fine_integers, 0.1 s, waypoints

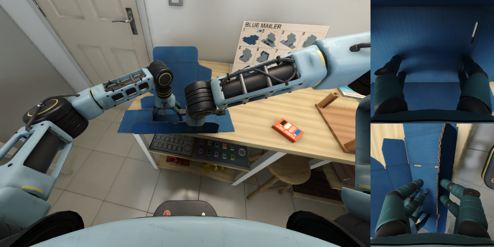R 442 -35 877, 47 0 -88, -88 1 -47, 31, tips 19 -24 131, 19 23 131, -19 24 131, -19 -24 131. L 518 83 815, 5 0 -100, 0 100 0, 112, tips 18 64 131, 19 -65 131, -19 -64 131, -19 64 131. Base. Head 0 53. Camera 125 0 1266, 60 0 -80, 0 -100 0
44156,-3470,87716,-19444,19575,-4865,3052,1855,-2372,13087,1857,2299,13064,-1857,2380,13067,-1857,-2422,13099,51801,8304,81531,10,30924,34,11170,1843,6435,13123,1857,-6538,13101,-1857,-6424,13089,-1857,6412,13115,0,0,0,3,9228

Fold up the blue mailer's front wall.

46203,-4008,87234,-19497,19634,-4885,2637,1855,-2391,13091,1857,1866,12972,-1857,1907,12960,-1857,-2454,13106,51759,8390,80678,141,30880,-54,9867,1776,6148,13225,1857,-6137,13270,-1857,-6395,13101,-1857,6383,13132,-18,26,1,-1,9228
